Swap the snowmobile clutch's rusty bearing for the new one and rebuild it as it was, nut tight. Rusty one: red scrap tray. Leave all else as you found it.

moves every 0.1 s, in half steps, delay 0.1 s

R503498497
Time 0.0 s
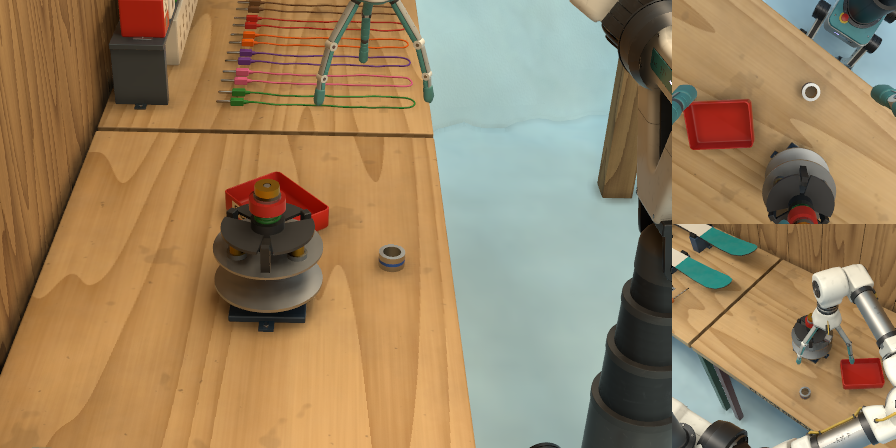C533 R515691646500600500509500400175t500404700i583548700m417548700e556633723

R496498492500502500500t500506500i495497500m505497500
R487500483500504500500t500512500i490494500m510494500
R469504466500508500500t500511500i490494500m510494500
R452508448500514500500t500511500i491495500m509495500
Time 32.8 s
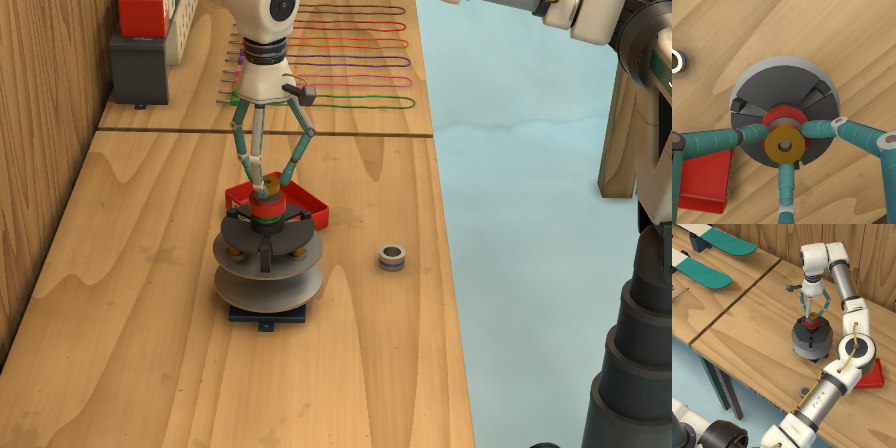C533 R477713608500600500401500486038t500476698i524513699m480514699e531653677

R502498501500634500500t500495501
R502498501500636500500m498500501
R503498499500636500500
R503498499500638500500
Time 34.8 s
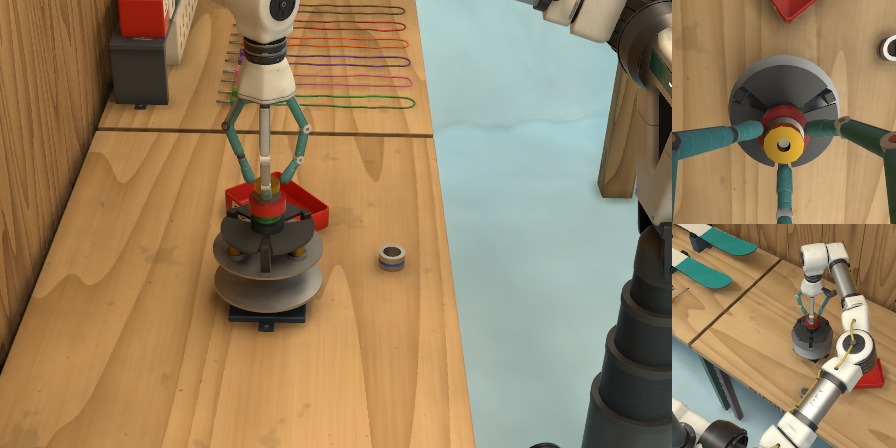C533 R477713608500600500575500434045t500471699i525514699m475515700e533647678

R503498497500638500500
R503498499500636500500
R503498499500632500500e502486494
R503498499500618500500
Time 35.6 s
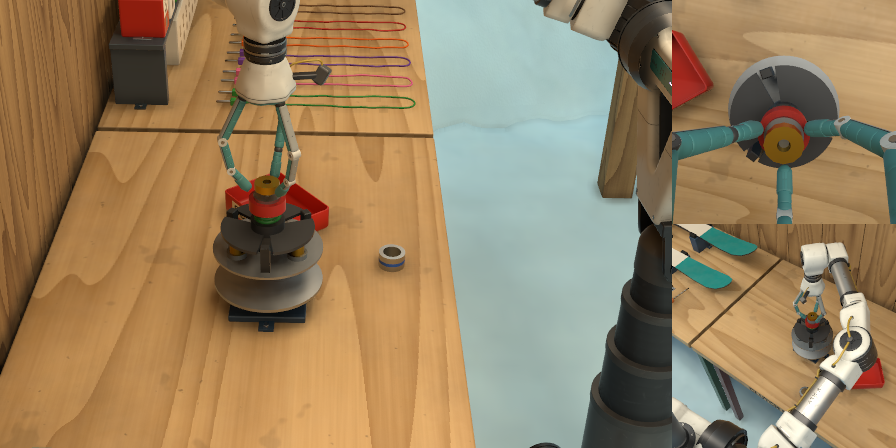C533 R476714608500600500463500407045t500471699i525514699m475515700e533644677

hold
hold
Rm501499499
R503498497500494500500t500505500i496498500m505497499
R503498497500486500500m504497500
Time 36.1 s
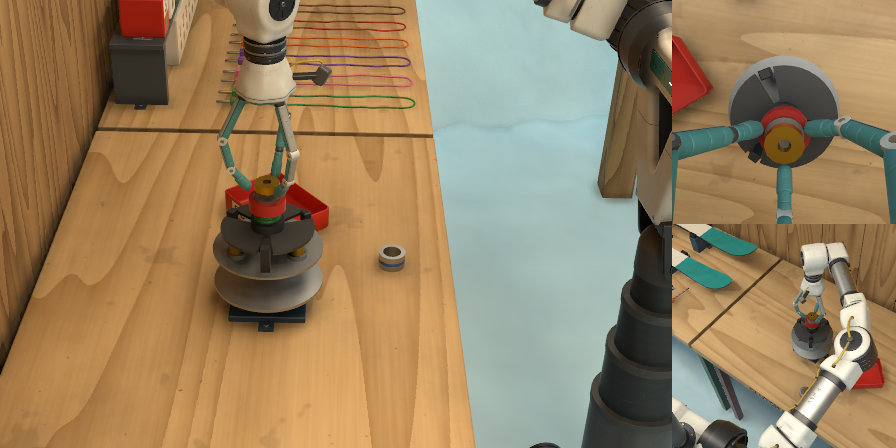C533 R477713608500600500463500407042t500472699i524514699m477514699e534644677

R503498499500466500500t500505500i496498500m503498500
R503498499500446500500t500504500i496498500m503498500
R503498499500414500500t500499500m504498500
R503498497500390500500t500505498i493496498m508496498
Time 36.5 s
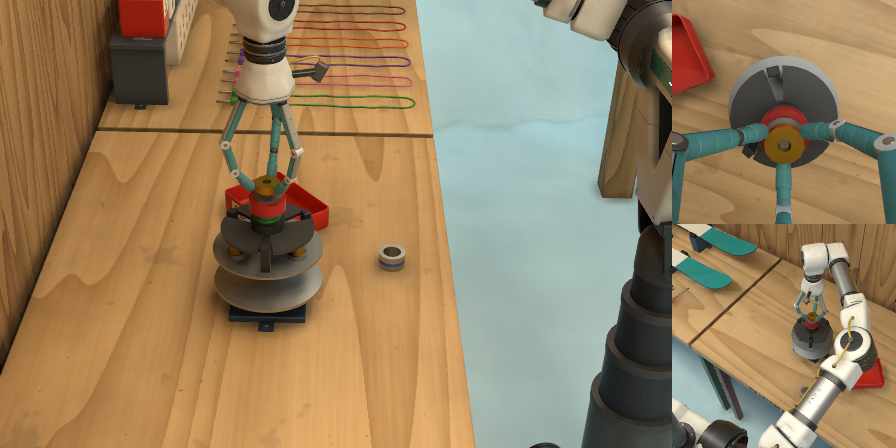C533 R476713608500600500491500400034t500477700i520512699m479510700e533645677

R503496497502374501500t500518494i478486491m523488491
R503496499502368501500t500530489i464478483m538481482
R504496499500364500500t500533487i460475479m542479479
R505494497500364500500t500525491i468479485m535484485
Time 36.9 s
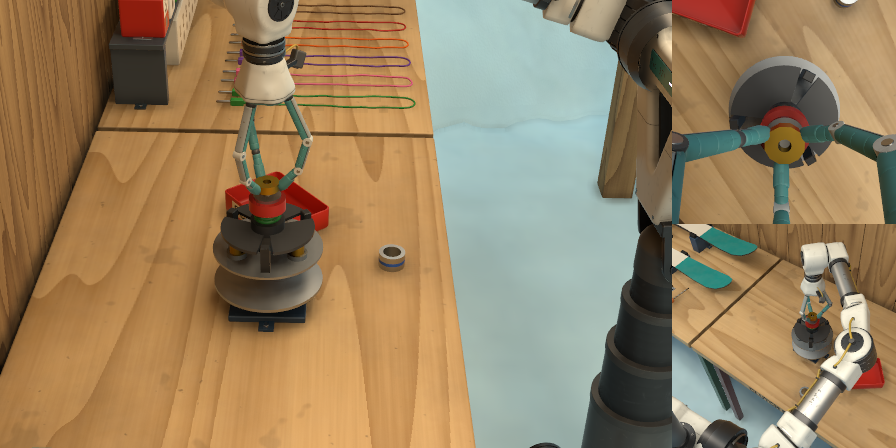C533 R476714608500600500561500421029t500480698i517513699m480508698e533647677

R505494497499364502500t500526490i466477483m537484483
R505494497499364502500t500530489i462474480m542481480
R504492499500364500500t500534486i458472476m546479476
R504492499500364500500t500535485i456470474m548478474
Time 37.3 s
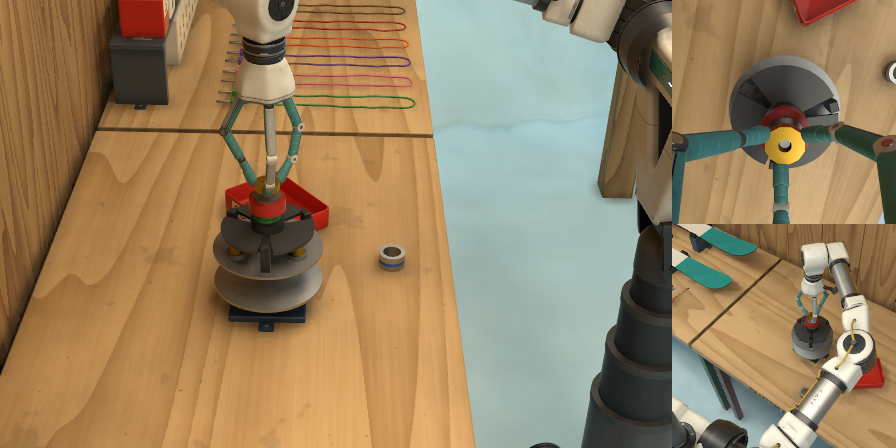C533 R476713608500600500599500489029t500480698i517513698m480508698e532648678

R504492499500364500500
R504492499499364502500m548479475
R504492499499364502500
R504492499499364502500
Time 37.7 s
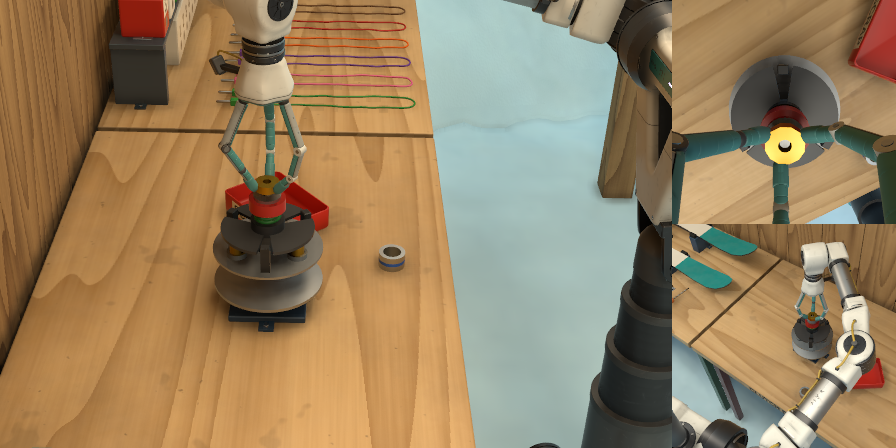C533 R476713608500600500578500563028t500480697i517513698m481508698e532650678

R504492499499364502500m549480474
R502490501499364502500
R502490501500364500500
R502490501500366500500e499502496
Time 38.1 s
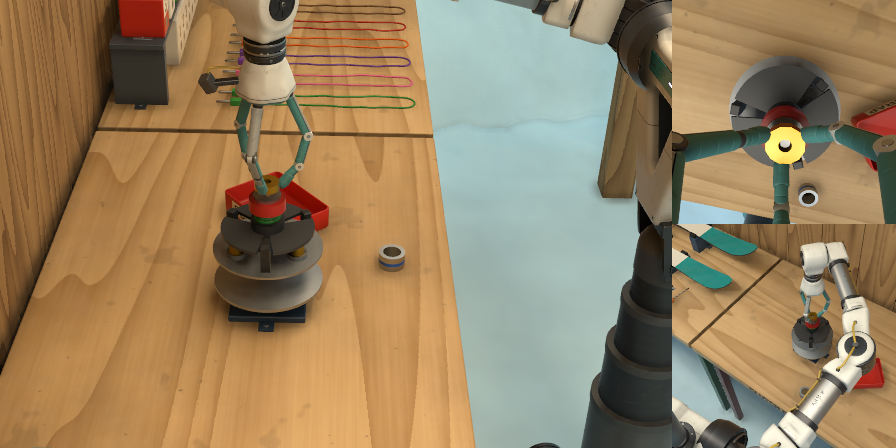C533 R477713608500600500509500600029t500480698i517513698m481508698e532651678

R502490501500366500500i456469474m549481475e501496496
R502490501499366502500e500500500
R500490500499364502500e499504497
R501492498500364500500e498506493
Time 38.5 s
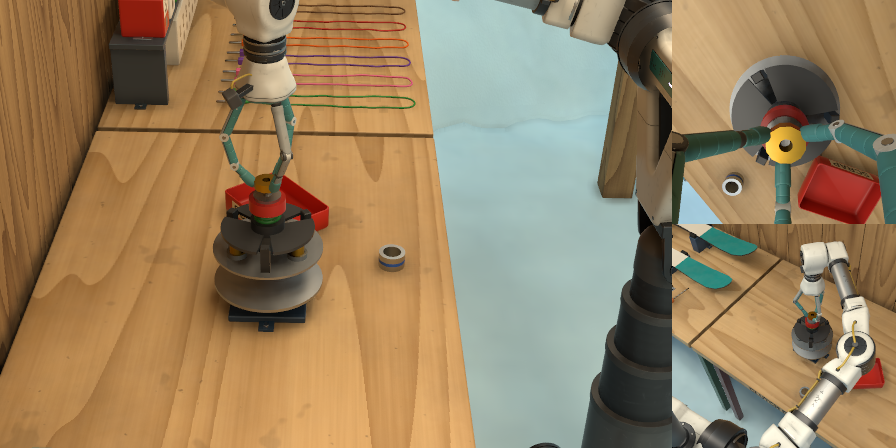C533 R477712608500600500436500577028t500481697i520511699m483510698e532651678

R501498498500364500500
R499498497500364500500t500534486i453473473m545478475
R501498498500364500500
R501496496500368500500
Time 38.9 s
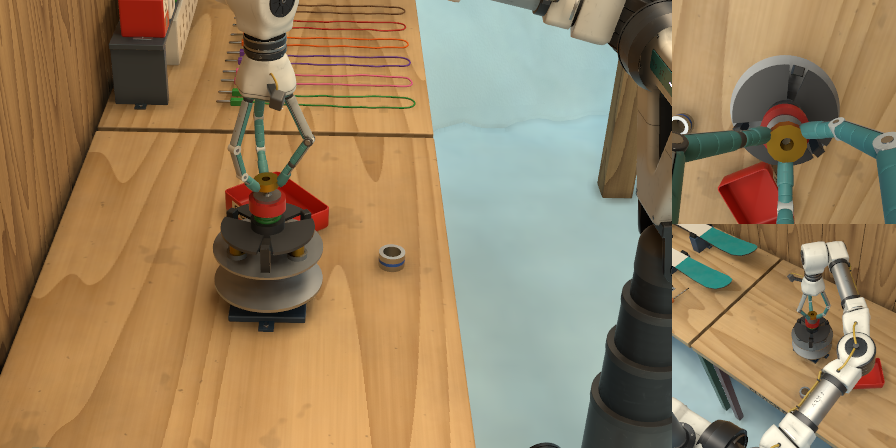C533 R477712608500600500400500508028t500481697i521511699m484511698e532652678

R502496494500382500500t500533487i451474473m544476476
R502496494499402502500
R502496494499436502500
Ri450473472
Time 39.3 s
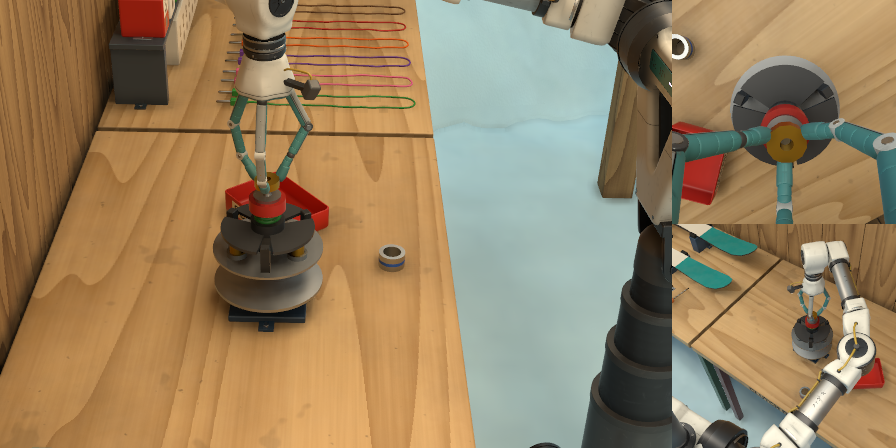C533 R477712608500600500413500450028t500481697i520511699m483510698e531653677

hold
R504498495500498500500
hold
hold
R504484495
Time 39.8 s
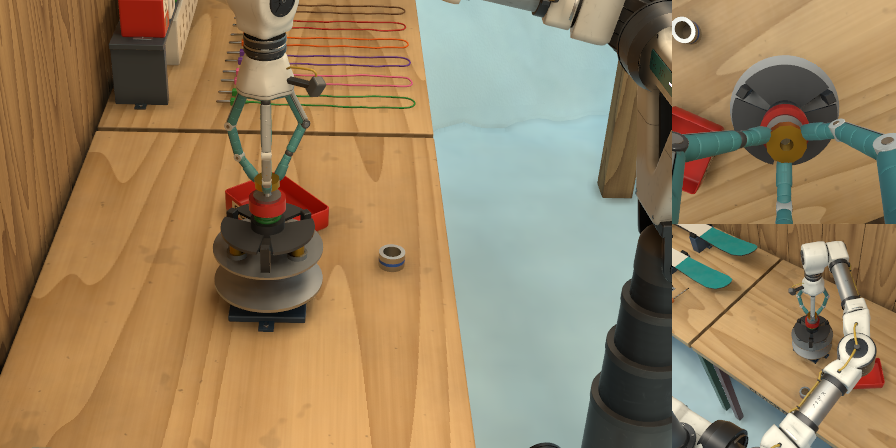C533 R477712608500600500416500446028t500481697i520512699m483510698e531653677

R510472495500504500500
R529464495500508500500i450474472
R553468499500512500500t501529489i454477476m541479479
R584480501500518500500t501522493i462482483m532484486
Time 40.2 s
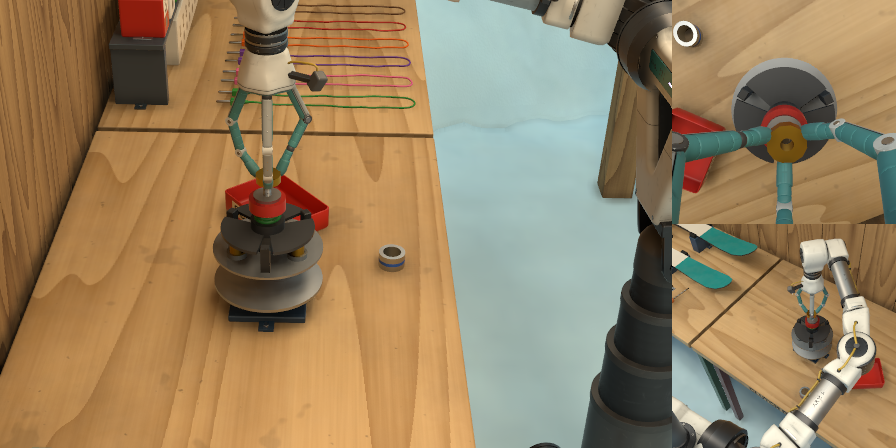C533 R479708608500600500415500448028t500481697i520512699m483510698e532650679

R608496500500524500500t501525492i457478478m536482483
R623512499500528500500t501529489i452476474m541479479
R626528500501530498500t501533487i449473470m545477475e511508556
R621548498501530498500t501532487
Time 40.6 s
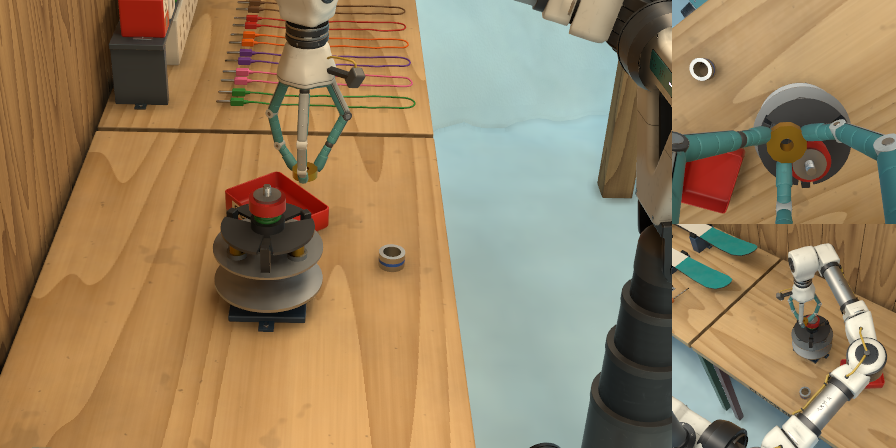C533 R496708608499600500408499460028t500481697i519513699m483510698e534651689

R612566499501530498500t501532487
R600584498499530497500t501532487i451474472
R585596499499530497500
R570608500501530498500
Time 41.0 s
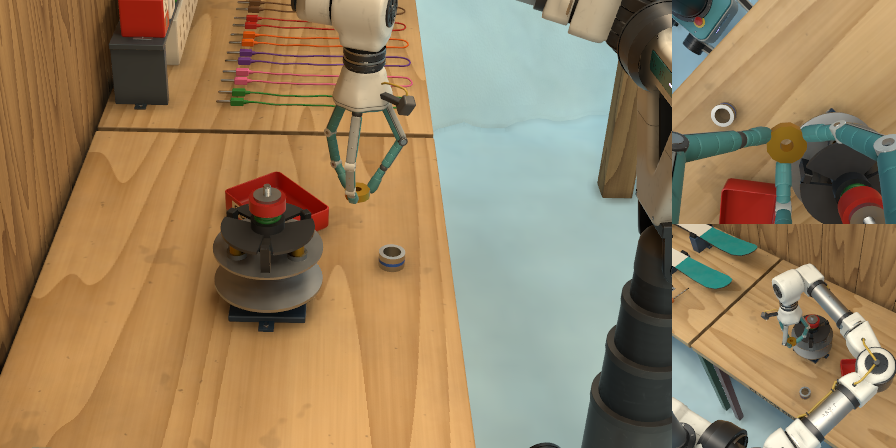C533 R514720608499600500403499476028t500481697i519513699m482510698e534656695

R555618499501530498500t501532487i450473471
R543624498500528500500e497554509
R530626498500528500500t501531488m546478476
R522620497500524500500
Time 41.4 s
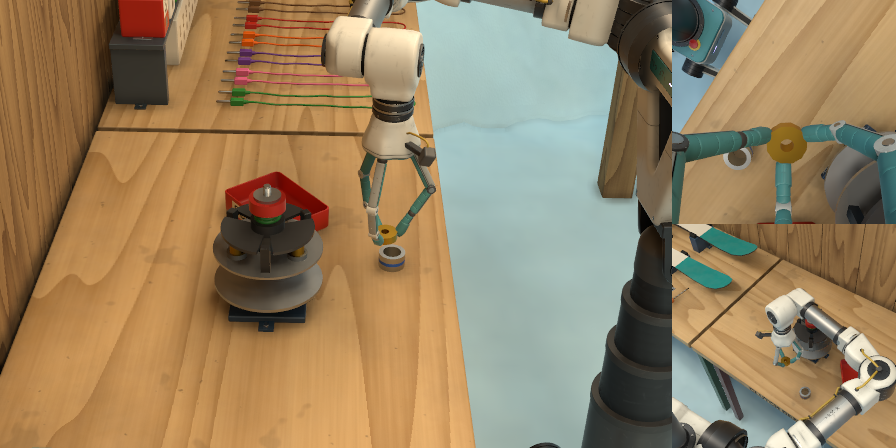C533 R523741608500600500400500494028t500481697i519513699m482510698e533665696

R516610497498518499500
R509588499498510499500
R504566499
R503546499500502500500
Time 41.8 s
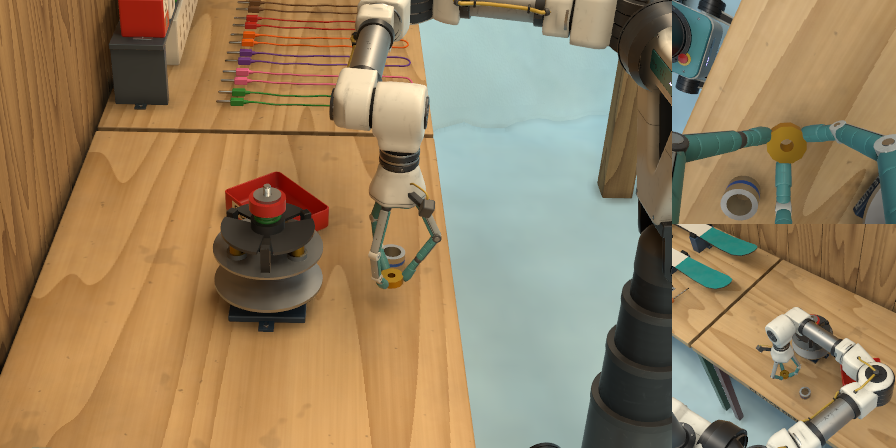C533 R525759608500600500400500504028t500481697i519513699m482510698e533674696

R501532496
R501518498
R503508499
hold
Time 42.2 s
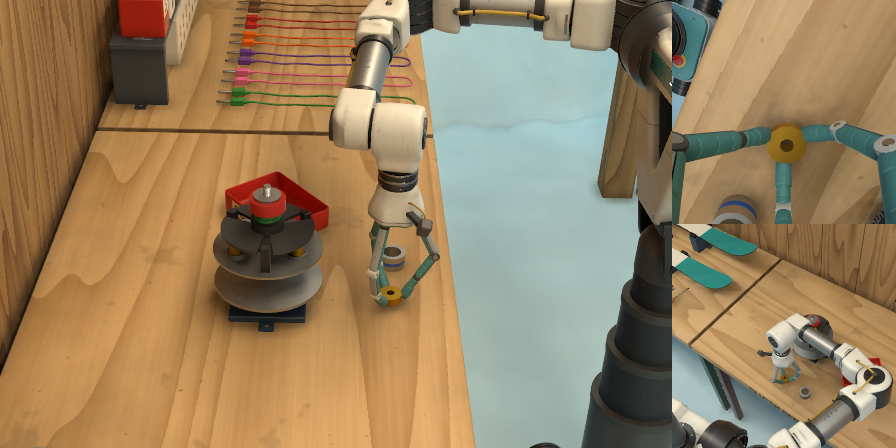C533 R525765608500600500400500504028t500481697i519513699m482510698e533676695

hold
Rt501516495i473486489m525489491
R503498499t500499500i500500501m500500501
Ri501500500m499500500
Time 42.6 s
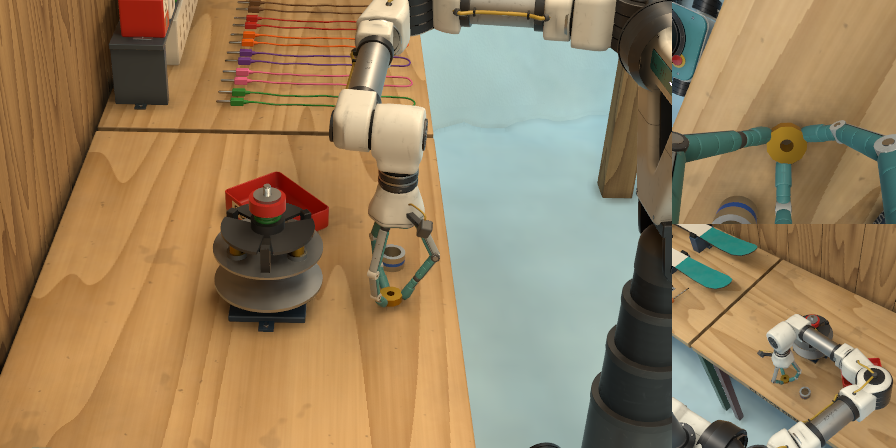C533 R525765608500600500400500504029t500481697i519513699m482510699e533676695

R503496499t500499500i501501500m499500500
R503484499t500499500i501501500m499500500
R503468499500502500500t500498500i501501500m499501500
R501442498500506500500t500489501i507503500m492506500
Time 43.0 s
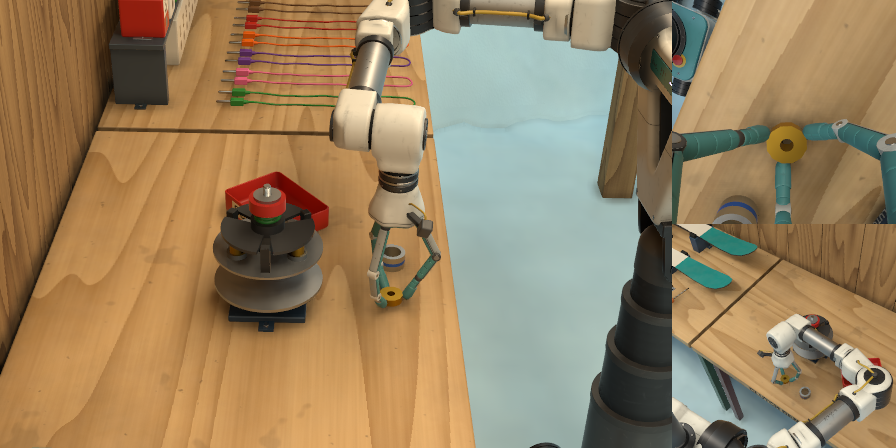C533 R526764608500600500400500504035t500478698i522515699m479511699e533675696

R501418498500510500500t500483501i512505500m487508500
R494394498500516500500t500481501i515507500m484509500
R488380498502522501500t500482501i515508500m485509500
R473372497502524501500t500483501i515508500m485509500e504436501
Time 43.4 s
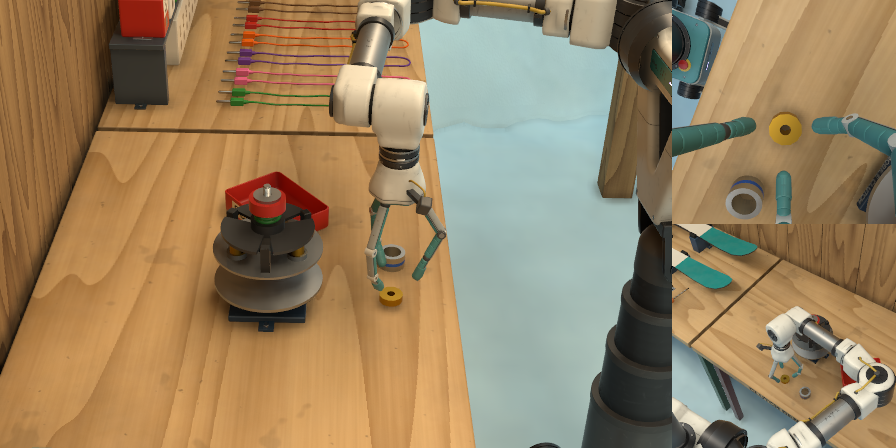C533 R525750608500600500401500511071t500457699i536521700m464520699e533667696

R461374497502526501500t500483500i515508500m485509500e504436495
R442384497500526500500t500484500i515508500m485509500e503442492
R425396498500526500500t500484500i515508500m485509500
R406416498500526500500t500484500i515508500m486508500
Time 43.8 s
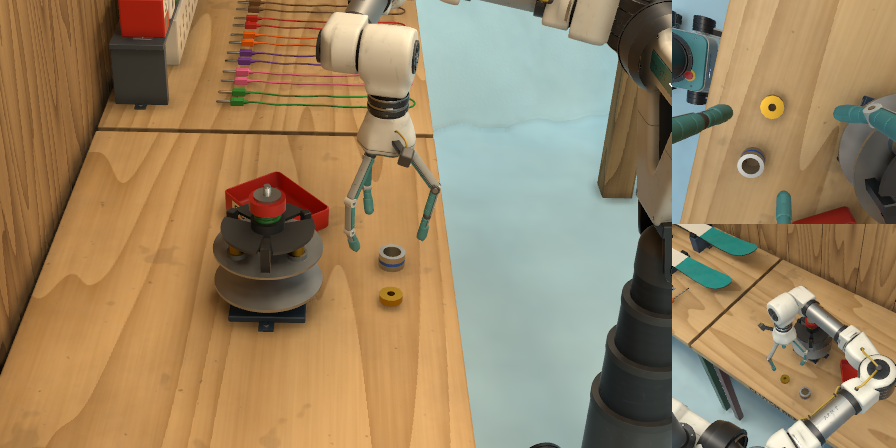C533 R517729608500600500403500526117t500434700i556532700m444532700e534657695

R391436497500526500500t500484500i514508500m486508500
R381456496500526500500t500484500i514509500m486508500
R375474496499526502500t500484500i514509500m486508500
R377494497501526503500i510506500m490506500
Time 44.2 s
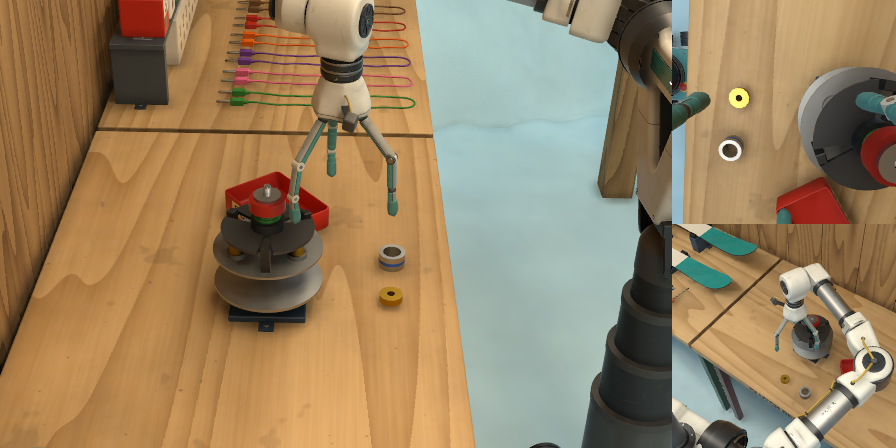C533 R498719608501600500409501541164t500411700i576544700m424544700e533654688

R384512499501524503500
R410534499501518503500i501500500
R437552498501512503500
R469572498
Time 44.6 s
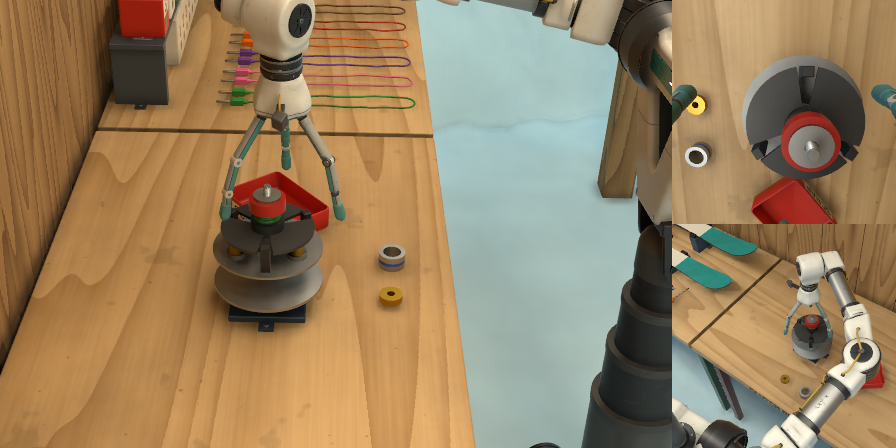C533 R480722608501600500415501552175t500404700i584548700m416548700e531657679

R488584498
R499582497
R503572499
R503554499
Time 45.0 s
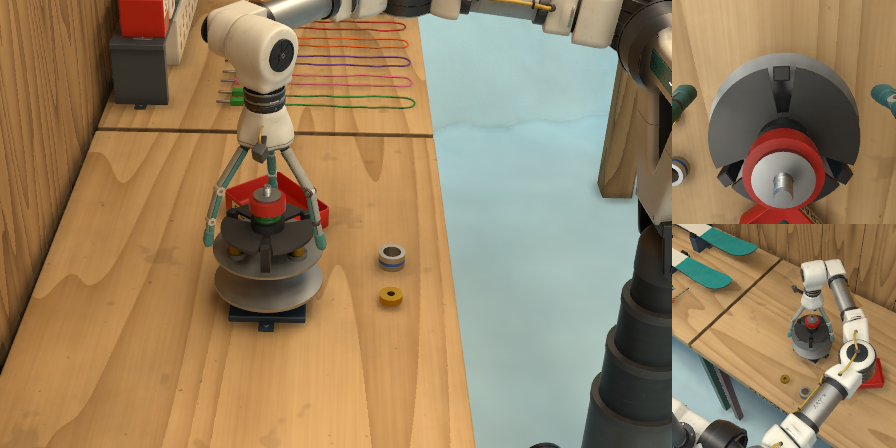C533 R476735608500600501416500554175t500404700i583548700m417548700e530664679

R504540499
R503522499
hold
hold
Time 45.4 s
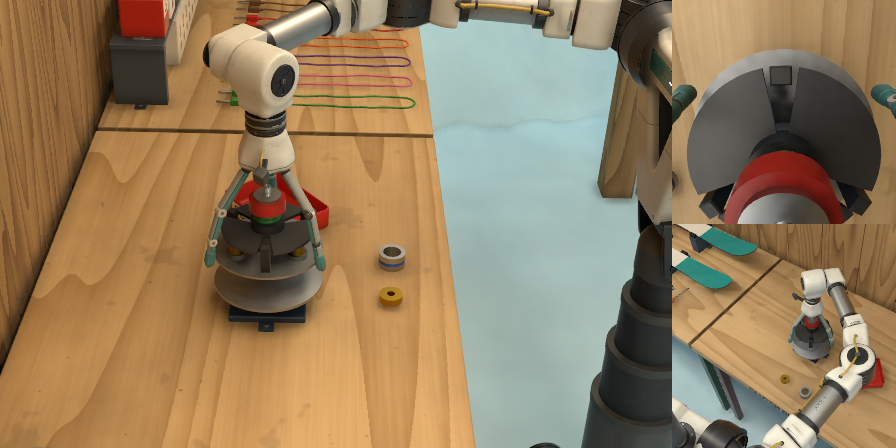C533 R477742608500600500415500553175t500404700i583548700m416548700e530667679

hold
R503498499t500503500i498499500m502499500
Rt500505500i496498500m504497500
Rt500504500
Rt500504500i497498500m503498500
Rt500505500i497498500m503498500
Rt500499500i497498500m504498500
Rt500507502i492495502m509495502
Rt500526505i470483506m530483506
Rt500544504i449471504m551471504
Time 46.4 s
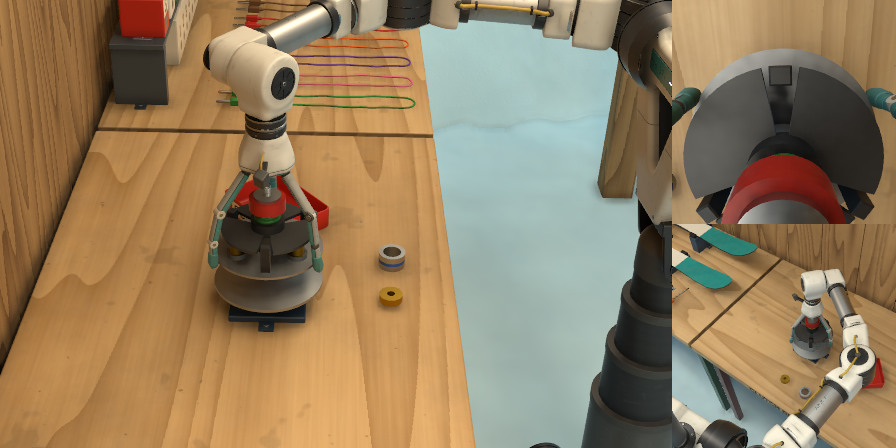C533 R477742608500600500416500554164t500411700i577544700m423544700e530667679

Rt500548504i442466502m559466502
Ri442465502
Rt500545504m559464502
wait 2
R503486499
R503474499
R503450499
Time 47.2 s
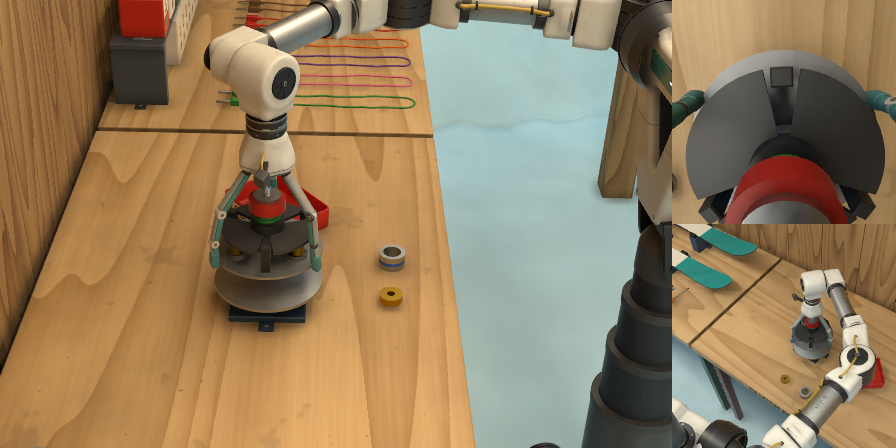C533 R477742608500600501416500554162t500414700i576545700m424545700e530666680

R503424497
R503396497
R503370497
R503360497e509430486
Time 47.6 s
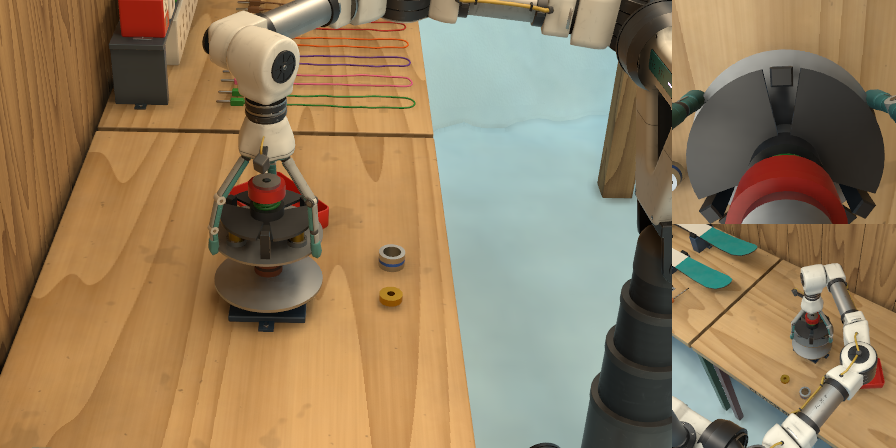C533 R477732608500600500415500553162t500413700i576544700m424544700e530660679

R503356497
R506368496
R511384491
R524410479
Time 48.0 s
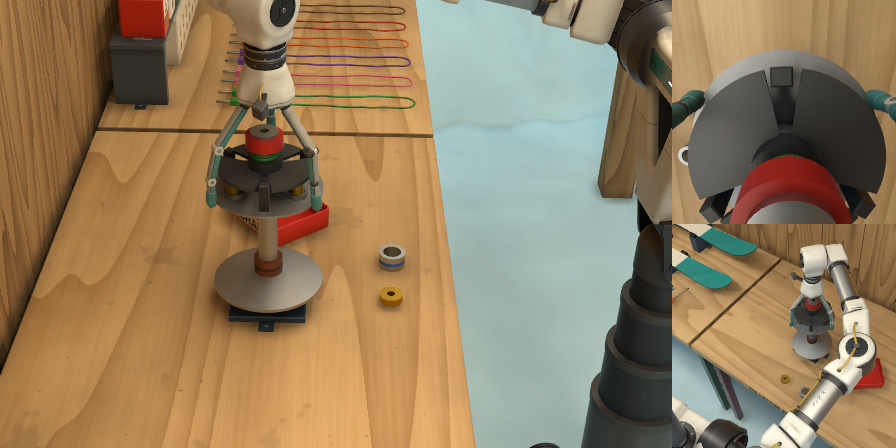C533 R477711608500600500416500554162t500414700i576545700m424545700e532649677

R539432467
R558458446
R574480430
R584496418
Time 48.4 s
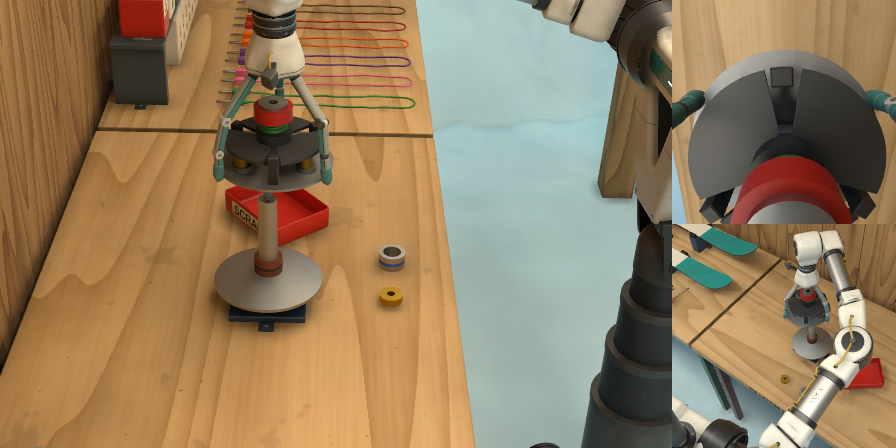C533 R483701602500600500416500554162t500414700i576545700m424545700e533645673

R590506414
R592518413
R589528416
R584544420498500499500
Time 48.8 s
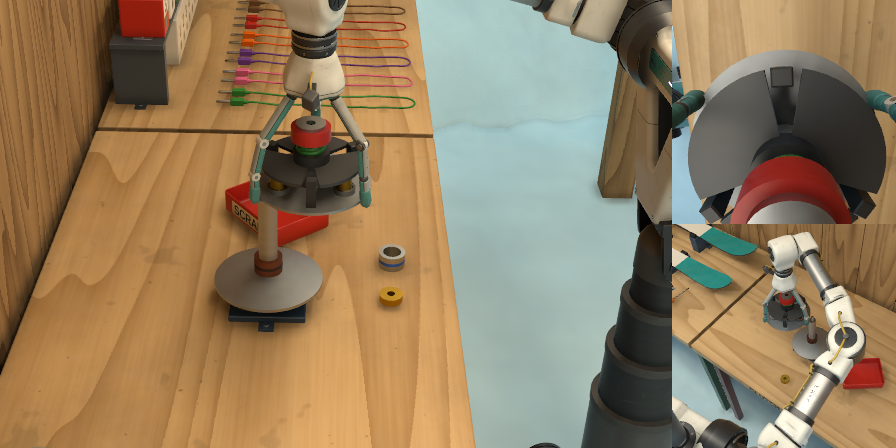C533 R497704588500600501416500554162t500414700i576545700m424545700e532646667

R574556430
R564574441
R551586454e492542472
R539600465e492546478
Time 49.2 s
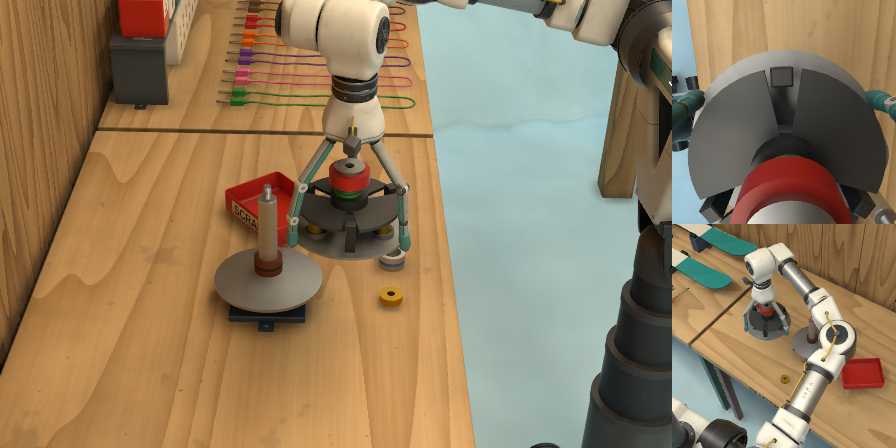C533 R509716576500600500416500554162t500414700i576545700m424545700e531652662

R527608477
R515612486
R510614495
R505614497
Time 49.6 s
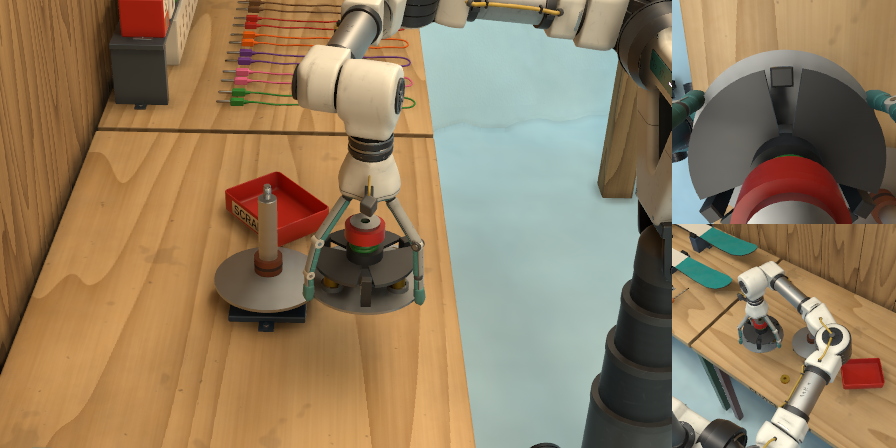C533 R513736572500600500416500554162t500414700i576545700m424545700e530662660

R504608499
R504592499m558463502
R504572499
R503550499
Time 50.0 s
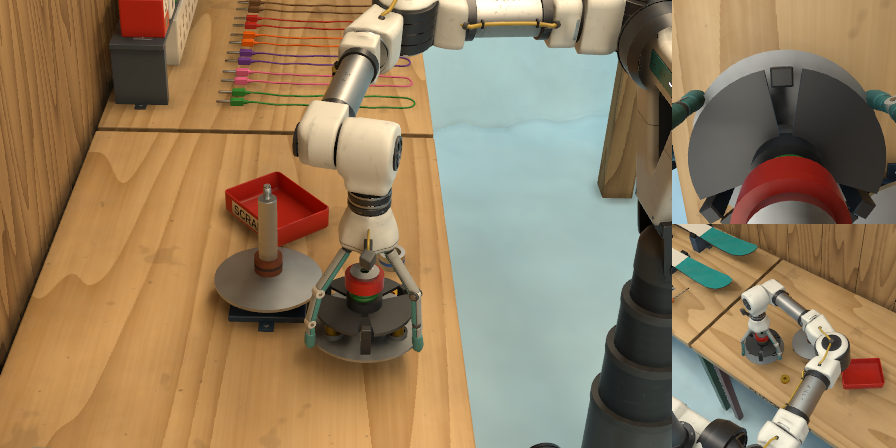C533 R513755572501600500416500554162t500414700i576545700m424545700e529672659

R503534499
R503524497
R504516499
R503506499
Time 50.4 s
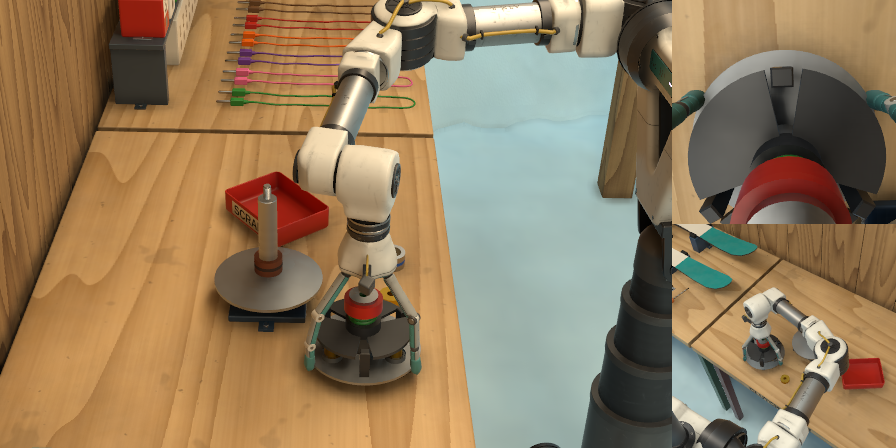C533 R513763572500600500416500554162t500414700i576545700m424545700e529675659

R503498499
hold
hold
R503504499t500522503i470482505m530481505
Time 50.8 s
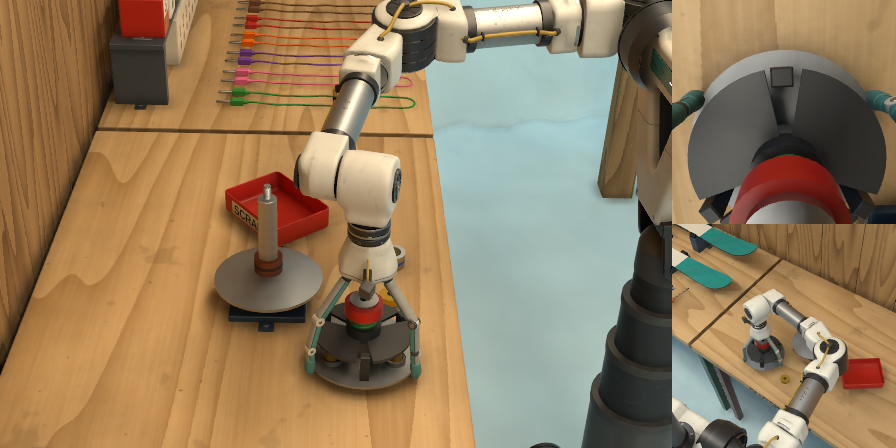C533 R513764572500600500416500554162t500414700i576545700m424545700e530675658

R503502499t500499500i500500501m500500501
Ri501500500m499500500
R503500499t500499500i501500500m499500500
R502498501t500499500i501500500m499500500
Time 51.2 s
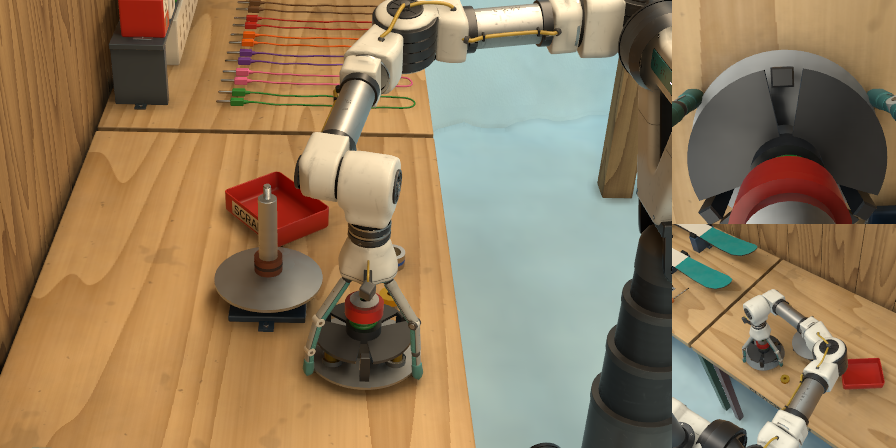C533 R514764572500600500416500554168t500411699i578546700m421546700e530676658

R503494499t500498501i501501501m499501501
R503484499t500493500i504502500m496502500
R503468499t500494500
R503444499
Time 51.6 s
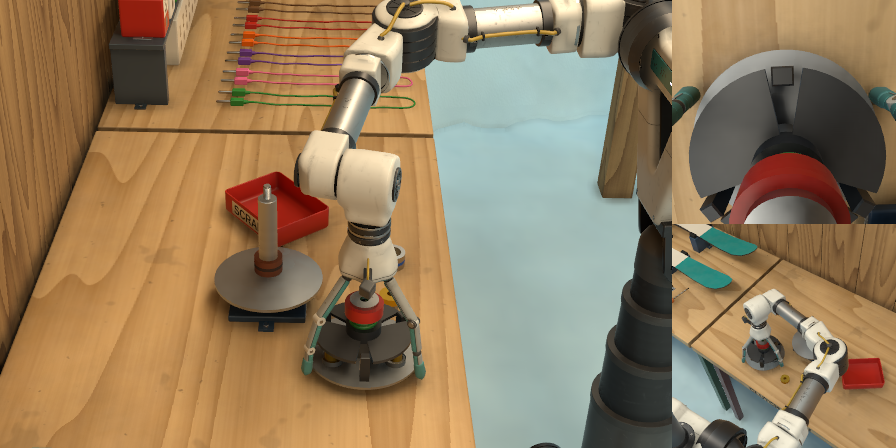C533 R514762572500600500416500554175t500404699i582548700m418548700e529675659

R502420501i501500500
R499396502
R494382506
R484376518m499500500
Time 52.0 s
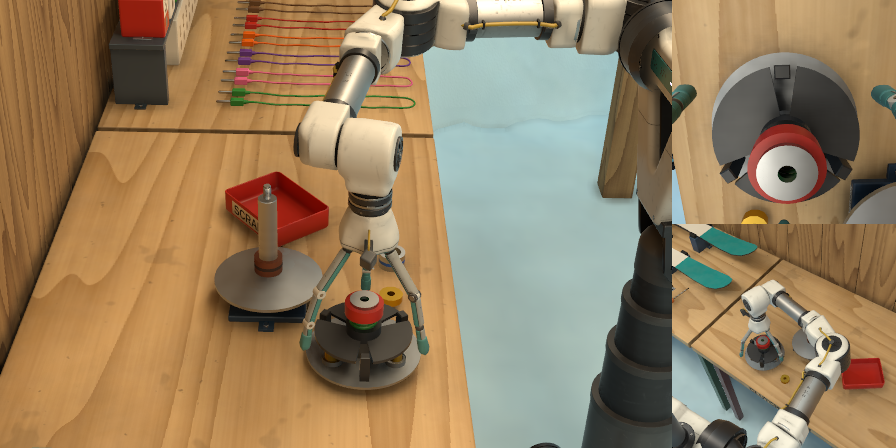C533 R513747573500600500416500554175t500403700i583549700m417548700e529667660

R472378528
R456392544
R440406558
R428428571
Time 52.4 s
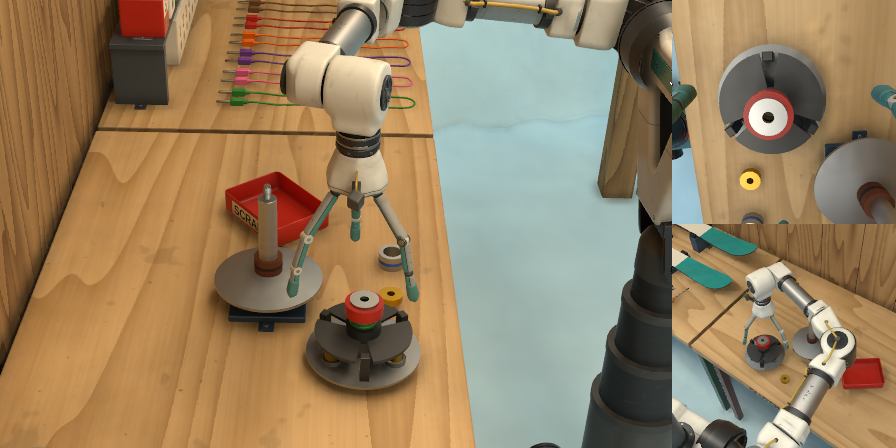C533 R506728579500600500415500553175t500403700i583549700m416548700e530658666

R419444578
R415464585
R412478587
R412490587
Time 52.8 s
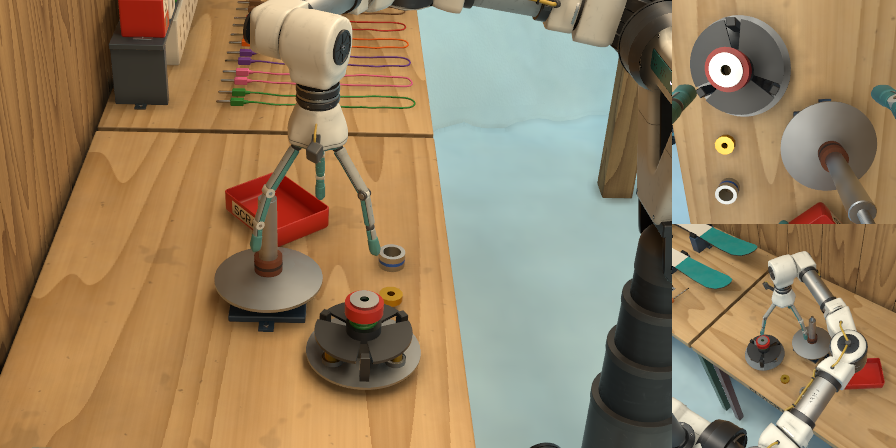C533 R491721593501600499416501554175t500403700i583549700m416548700e531655674

R416500582
R431512568
R449522552
R471528530
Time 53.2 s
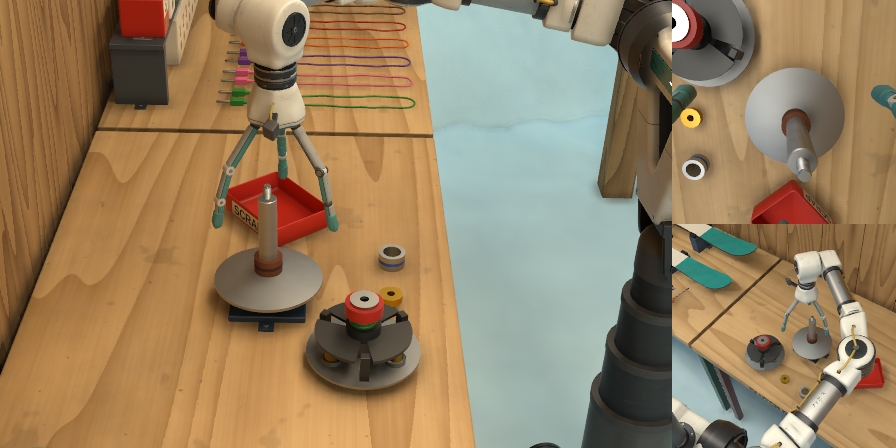C533 R479722606501600499416501553175t500403700i583549700m416548700e531657678

R487530513
R498520499
hold
R503500497
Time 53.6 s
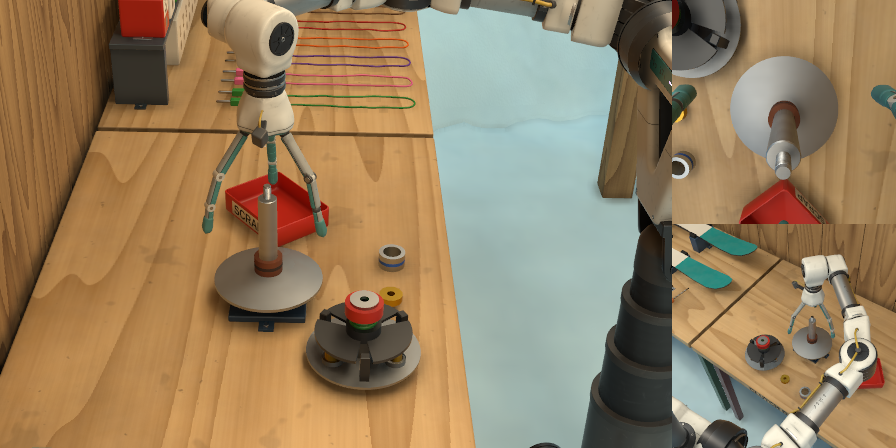C533 R476726608500600500416501554175t500403700i583549700m416548700e530659679

hold
hold
R503508499t500506500i495497500m505497500
R503522499t500511500i491494500m510495500
R503538499t500511500i491494500m509495500
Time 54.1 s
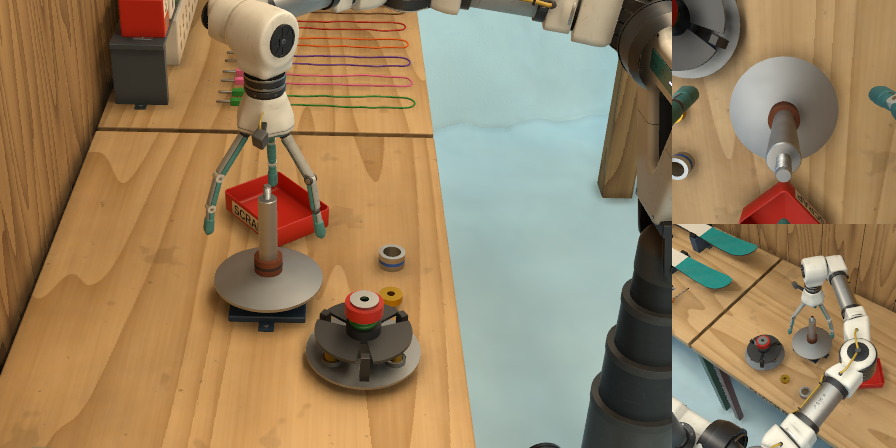C533 R477728608500600500416500554166t500411700i577545700m423544700e530659679

R503548499t500511499i491495499m509495499
R503556499t500511500i491495500m509495500
R503556499t500512500i491495500m509495500e497526501
R503554499t500513500i490494500m510494500e498520499
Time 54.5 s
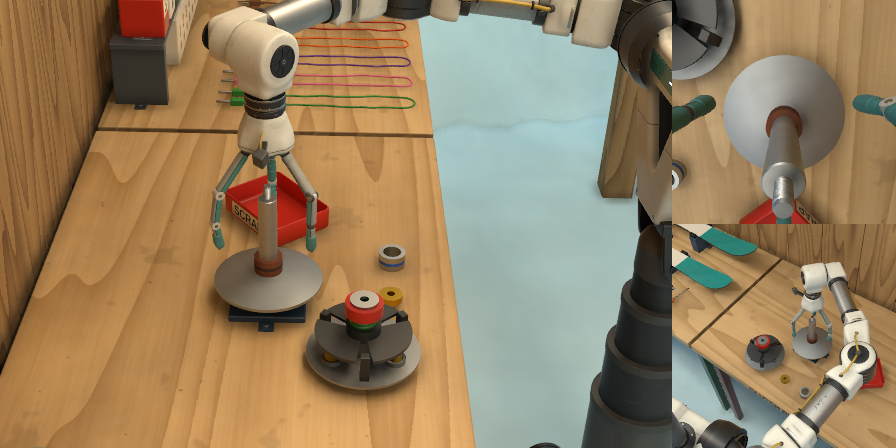C533 R477737608500600500416500553136t500426700i565538700m435538700e530664680

R503548499t500512500i491494500m510494500e498522499
R503540499t500512500i490494500m510494500
R503534497t500512500i490494500m510494500
R503528499t500512500i490495500m510494500
